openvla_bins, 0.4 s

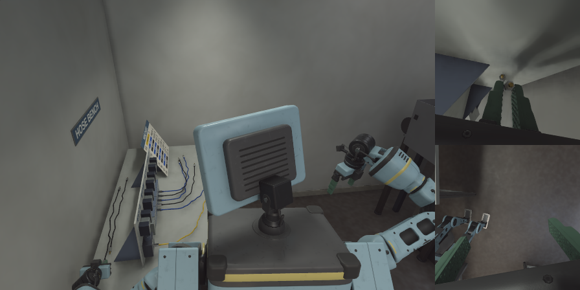R 500 168 1057, -8 80 60, 89 -22 41, 110. L -517 534 1179, -13 7 99, -99 5 -13, 14. Base. Camera 1085, 1 -87 -49

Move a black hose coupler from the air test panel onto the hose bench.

128 128 128 128 128 128 255 132 54 111 134 123 125 0 128 128 128
